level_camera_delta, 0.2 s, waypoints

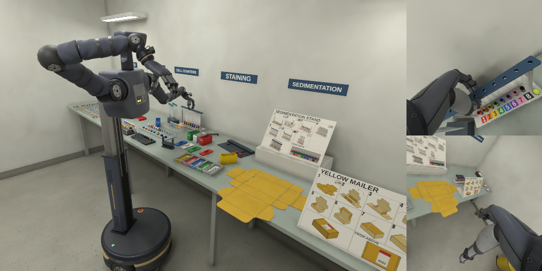R -168 178 968, 0 100 0, 97 0 -26, 96, tips 15 -12 123, 21 106 124, 4 106 125, -13 107 122, -28 104 102. L -114 564 2220, -1 100 1, -68 0 -73, 21, tips 15 -29 124, 24 -65 125, 6 -65 125, -10 -43 55, -22 -42 51. Base. Camera 777, 1 36 93, 100 -2 0

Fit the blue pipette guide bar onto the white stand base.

R500500500t500500500 L499501499500501500485t502481493i499510497m499510496r500500500l500500500 B500500500
